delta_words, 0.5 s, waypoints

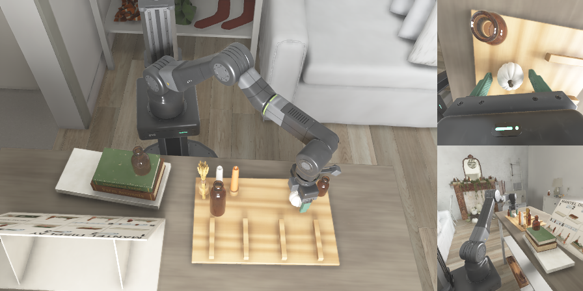R 276 1162 630, 0 100 0, 23 0 -97, 80. Base. Camera 1204, 1 81 58, 100 -2 0

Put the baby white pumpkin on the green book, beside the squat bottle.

R right 0 ccw 1 close 32 B500500500
